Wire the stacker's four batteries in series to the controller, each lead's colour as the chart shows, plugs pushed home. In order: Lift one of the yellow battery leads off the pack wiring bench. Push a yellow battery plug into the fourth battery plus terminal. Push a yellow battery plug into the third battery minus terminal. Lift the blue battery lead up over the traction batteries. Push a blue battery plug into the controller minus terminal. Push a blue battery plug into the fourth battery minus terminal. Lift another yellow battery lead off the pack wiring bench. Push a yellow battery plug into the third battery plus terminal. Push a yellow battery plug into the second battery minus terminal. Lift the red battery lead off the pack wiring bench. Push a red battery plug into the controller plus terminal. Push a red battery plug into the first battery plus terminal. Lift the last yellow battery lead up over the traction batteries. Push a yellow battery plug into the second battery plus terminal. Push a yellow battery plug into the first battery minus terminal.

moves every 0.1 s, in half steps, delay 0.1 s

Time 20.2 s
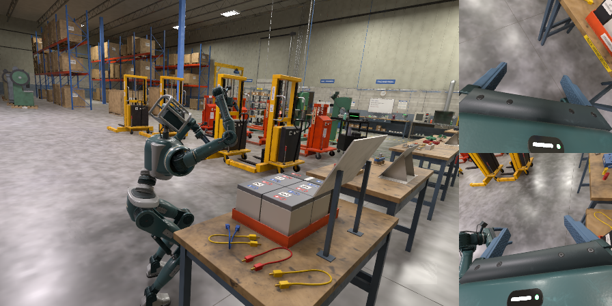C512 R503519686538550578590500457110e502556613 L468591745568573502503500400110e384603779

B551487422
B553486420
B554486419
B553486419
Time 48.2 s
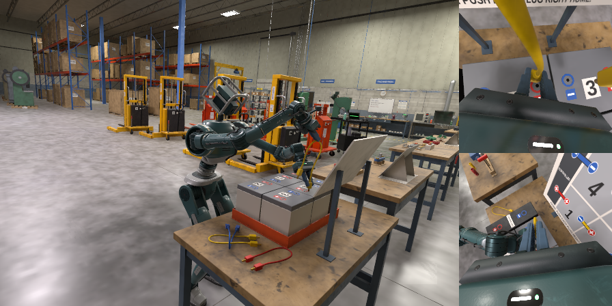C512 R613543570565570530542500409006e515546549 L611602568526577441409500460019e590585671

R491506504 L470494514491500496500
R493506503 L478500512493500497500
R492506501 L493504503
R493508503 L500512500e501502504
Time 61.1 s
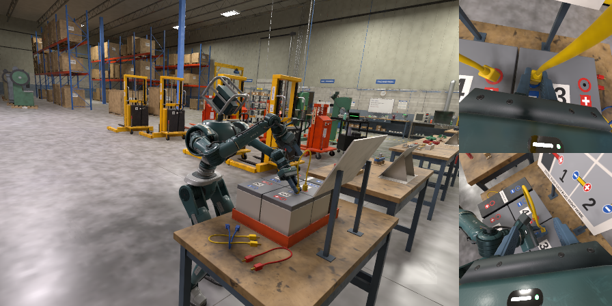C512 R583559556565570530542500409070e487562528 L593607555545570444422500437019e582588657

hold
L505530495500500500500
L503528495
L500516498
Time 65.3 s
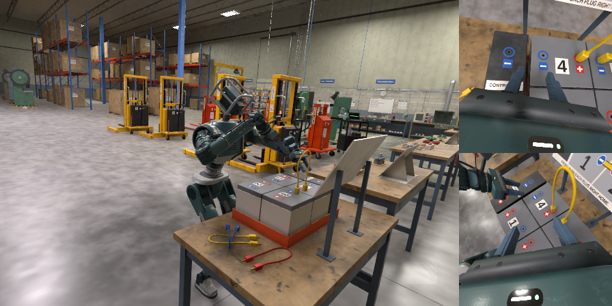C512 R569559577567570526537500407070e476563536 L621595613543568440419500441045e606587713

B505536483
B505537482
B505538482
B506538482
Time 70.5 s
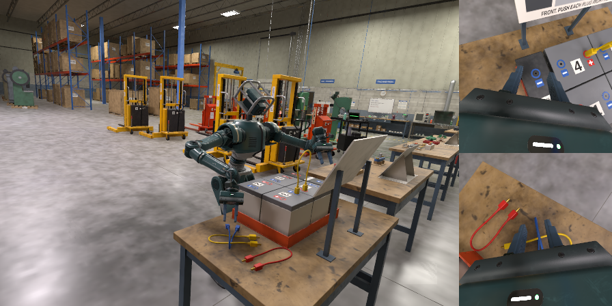C512 R508632509499576435400500502036e453571591 L648583616513577437402500479050e653577715

R502516487500506500500
R501530475500512500500
R503538471500516500500
R501536473500516500500
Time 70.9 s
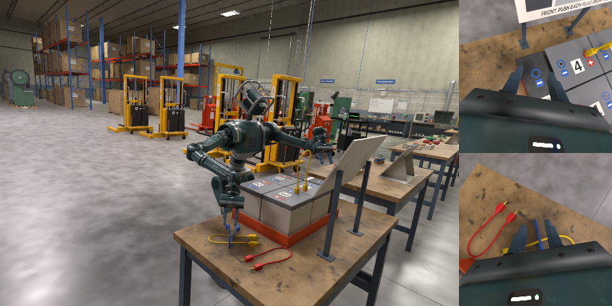C512 R508635507496576436400500506036e455574589 L648583616513577437402500479050e653577715

R500536480
R500534488
R499528494500500500500
R500518498
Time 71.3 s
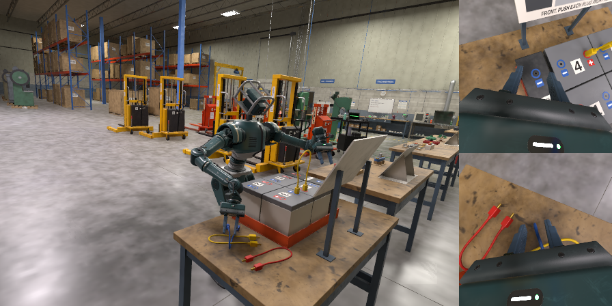C512 R508643502491577436401500514036e461580587 L648583616513577437402500479050e653577715

R500510500
hold
hold
hold
R500498500500500500464
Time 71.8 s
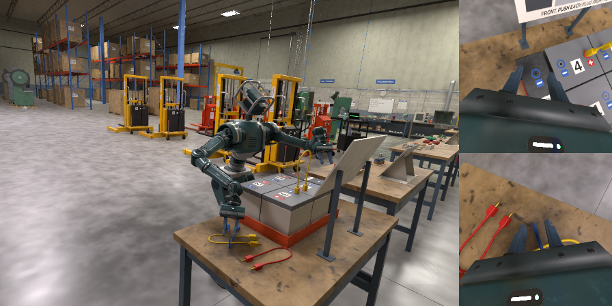C512 R508645502491577436401500514036e462581587 L648583616513577437402500479050e653577715

hold
R500500500
hold
hold
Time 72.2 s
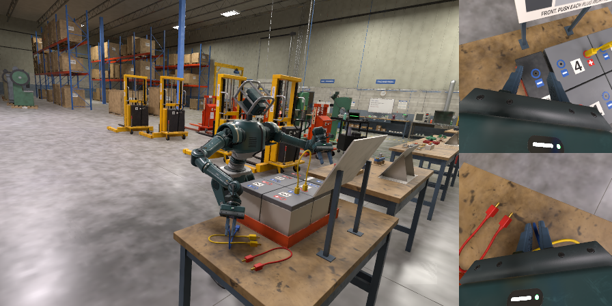C512 R508645502491577436401500514010e462581587 L648583616513577437402500479050e653577715

hold
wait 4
R500492502
R501484504500498500500
R501472504
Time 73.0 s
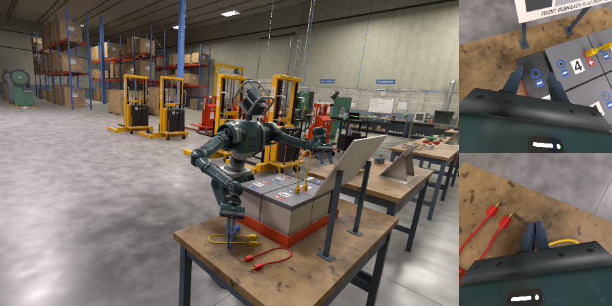C512 R508645502491577436401500514006e462581587 L648583616513577437402500479050e653577715

R501464504500496500500
R503452506500494500500
R504444509500492500500
R505434515500488500500
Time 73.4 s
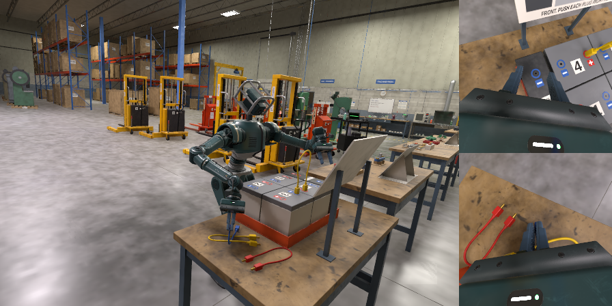C512 R508637503493577436401500510006e459577588 L648583616513577437402500479050e653577715

R508428519500484500500
R508422523498482500500
R509420527498480500500
R509422529500476500500
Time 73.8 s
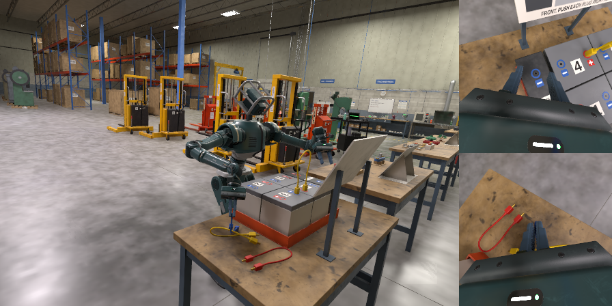C512 R510624506499576435400500501006e453570590 L648583616513577437402500479050e653577715

R511428528500476498500
R512436530500476498500
R511442528498478500500
R509450527500480500500
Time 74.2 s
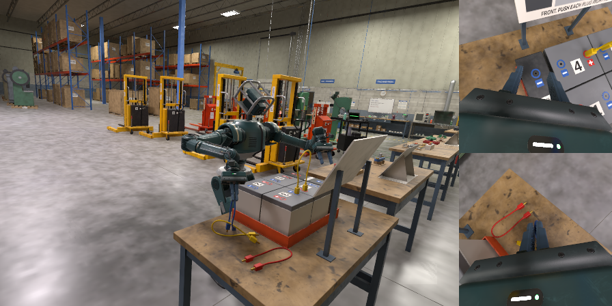C512 R512606514512576436402500482006e446562595 L648583616513577437402500479050e653577715

R508456523500482500500
R506460519500484500500
R505464515500488500500
R504464509500492500500
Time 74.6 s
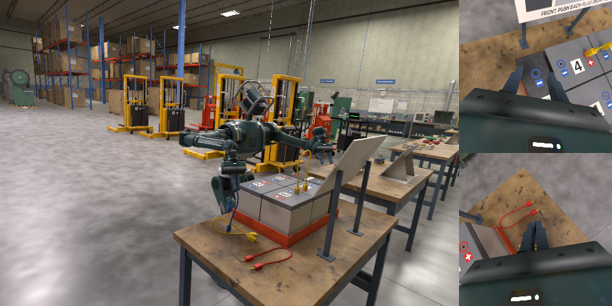C512 R514597519520575437405500469006e443557598 L648583616513577437402500479050e653577715

R503462504
R500458502500498500500
R500454502
R500456502
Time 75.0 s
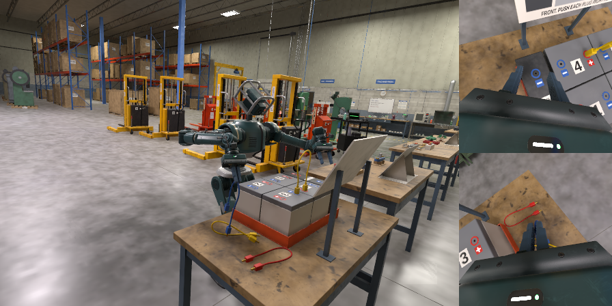C512 R514590520523575438406500465006e442557599 L648583616513577437402500479050e653577715

R500458500
R500460500
R500462500
R500466500
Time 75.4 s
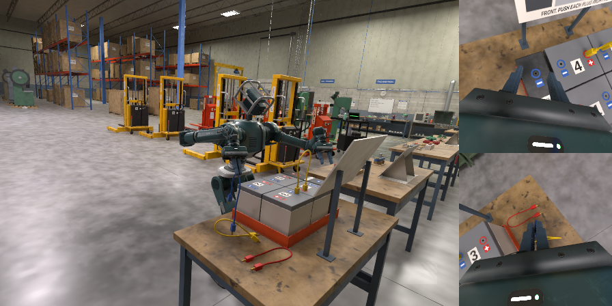C512 R514579520523575438406500465006e443558597 L648583616513577437402500479050e653577715

R500472500
R500478500
R500484500
hold
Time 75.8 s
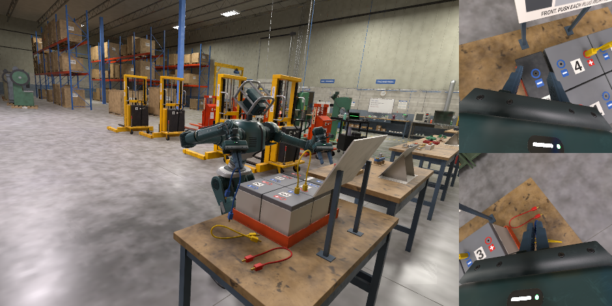C512 R514573520523575438406500465006e445559595 L648583616513577437402500479050e653577715

hold
hold
hold
hold
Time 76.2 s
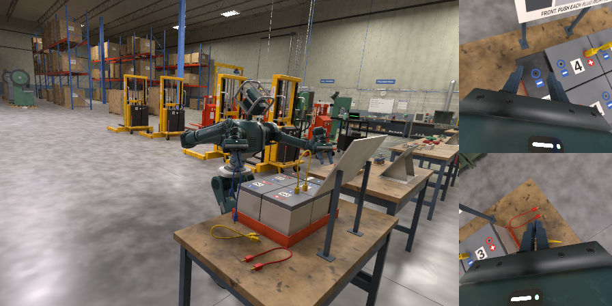C512 R514572520523575438406500465006e446559595 L648583616513577437402500479050e653577715

hold
hold
hold
hold
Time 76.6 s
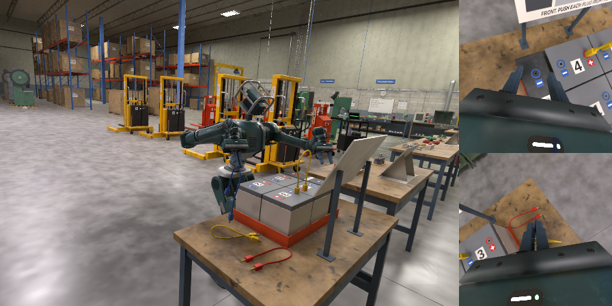C512 R514572520523575438406500465006e446559595 L648583616513577437402500479050e653577715

hold
hold
hold
hold
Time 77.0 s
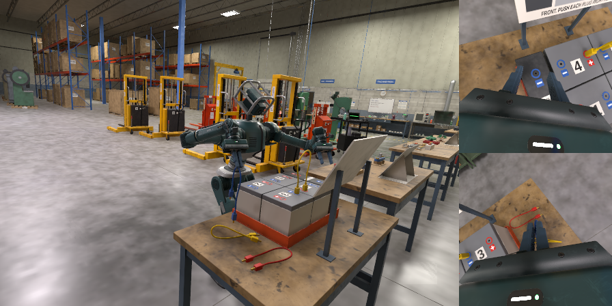C512 R514572520523575438406500465006e446559595 L648583616513577437402500479050e653577715

hold
hold
hold
hold
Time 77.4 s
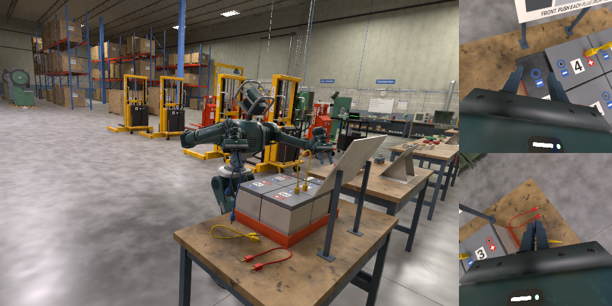C512 R514572520523575438406500465006e446559595 L648583616513577437402500479050e653577715

hold
hold
hold
hold
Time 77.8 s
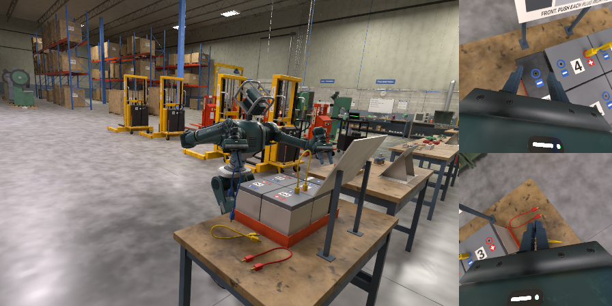C512 R514572520523575438406500465006e446559595 L648583616513577437402500479050e653577715

hold
hold
hold
hold
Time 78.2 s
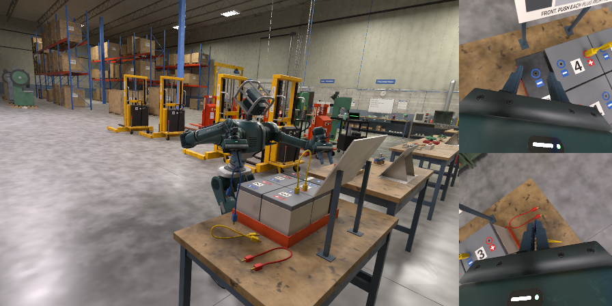C512 R514572520523575438406500465006e446559595 L648583616513577437402500479050e653577715

hold
hold
hold
hold
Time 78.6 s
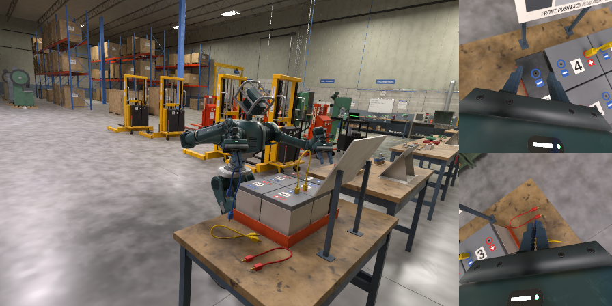C512 R514572520523575438406500465006e446559595 L648583616513577437402500479050e653577715

hold
hold
hold
hold
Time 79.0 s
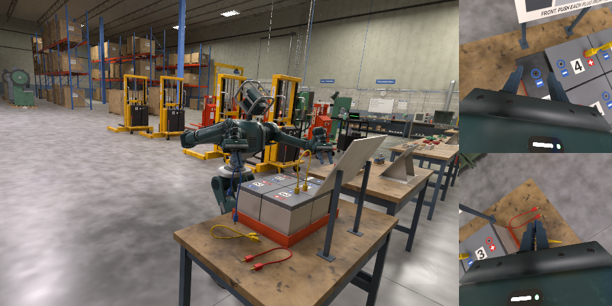C512 R514572520523575438406500465006e446559595 L648583616513577437402500479050e653577715

hold
hold
hold
hold
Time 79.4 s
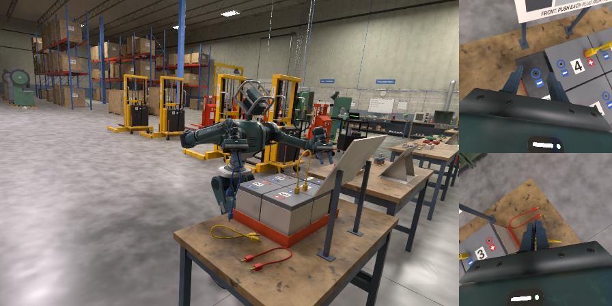C512 R514572520523575438406500465006e446559595 L648583616513577437402500479050e653577715

hold
hold
hold
hold
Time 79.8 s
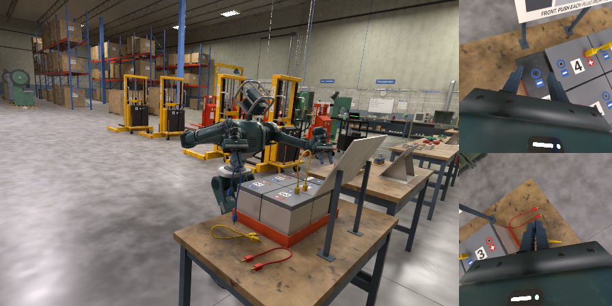C512 R514572520523575438406500465006e446559595 L648583616513577437402500479050e653577715

hold
hold
hold
hold
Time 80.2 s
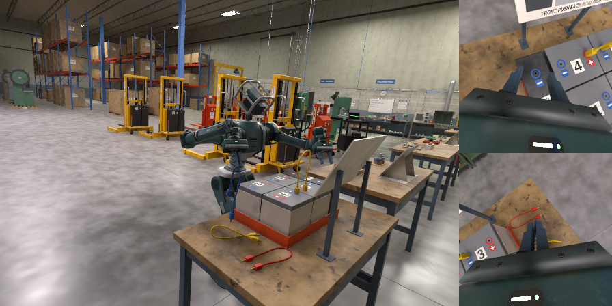C512 R514572520523575438406500465006e446559595 L648583616513577437402500479050e653577715

hold
hold
hold
hold
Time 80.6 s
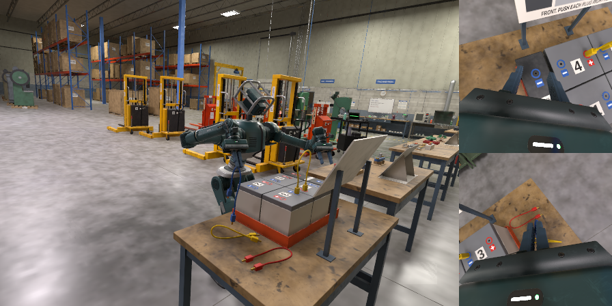C512 R514572520523575438406500465006e446559595 L648583616513577437402500479050e653577715

hold
hold
hold
hold
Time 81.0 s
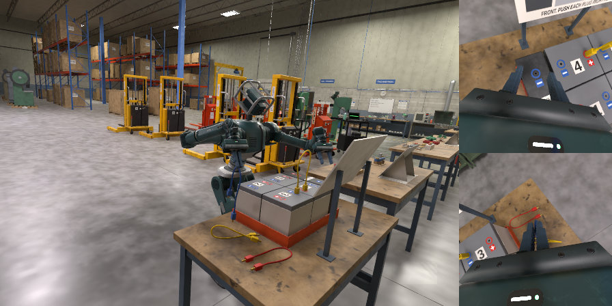C512 R514572520523575438406500465006e446559595 L648583616513577437402500479050e653577715

hold
hold
hold
hold
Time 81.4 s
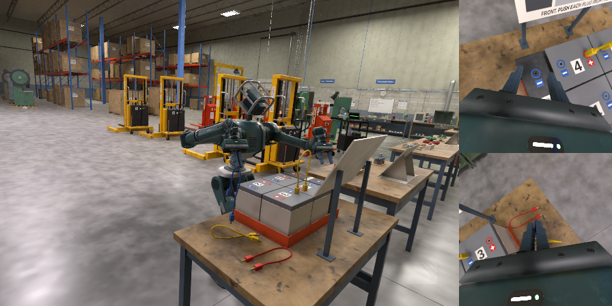C512 R514572520523575438406500465006e446559595 L648583616513577437402500479050e653577715

hold
hold
hold
hold
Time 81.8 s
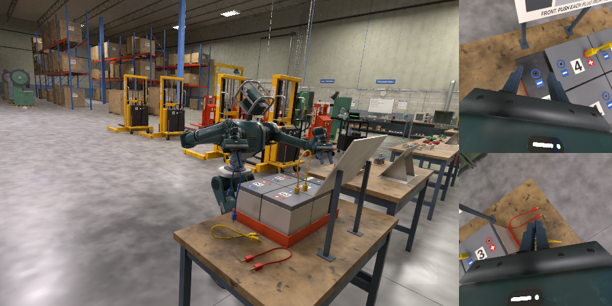C512 R514572520523575438406500465006e446559595 L648583616513577437402500479050e653577715

hold
hold
hold
hold
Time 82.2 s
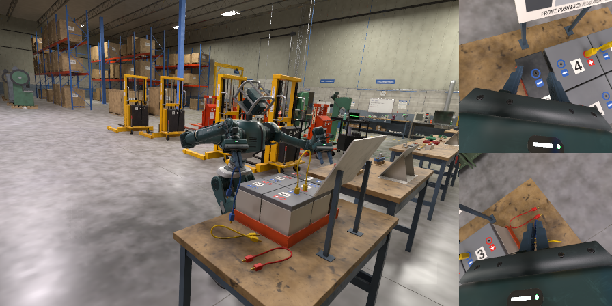C512 R514572520523575438406500465006e446559595 L648583616513577437402500479050e653577715

hold
hold
hold
hold
